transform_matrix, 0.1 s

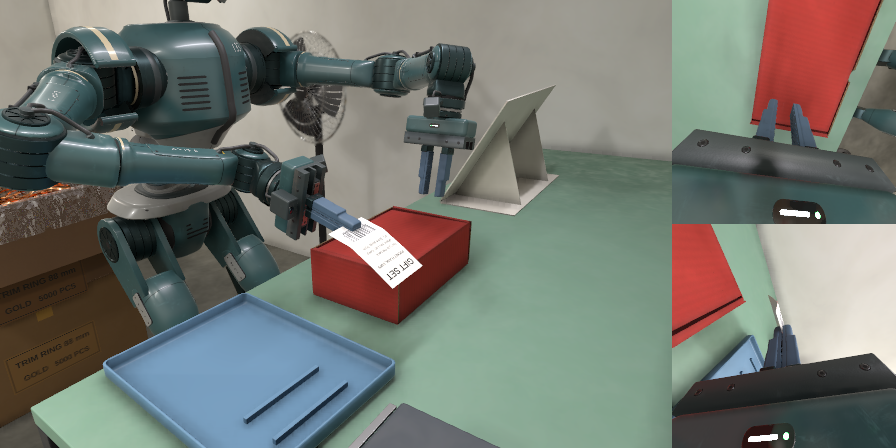R 564 -161 160, 96 -2 -26, 26 -3 96, 0. L 571 76 155, 0 -21 -98, -100 1 0, 20. Base. Camera 934 -671 401, -57 74 -35, 80 60 -3
right matrix: 0.030 0.263 0.964 0.564 0.999 -0.025 -0.024 -0.161 0.018 0.964 -0.264 0.160; gripper: 0.000
left matrix: -0.009 -1.000 -0.004 0.571 -0.977 0.010 -0.213 0.076 0.213 0.002 -0.977 0.155; gripper: 0.020
base: 0.000 0.000 0.000

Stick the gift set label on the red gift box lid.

right matrix: 0.030 0.261 0.965 0.541 0.999 -0.021 -0.025 -0.109 0.014 0.965 -0.262 0.159
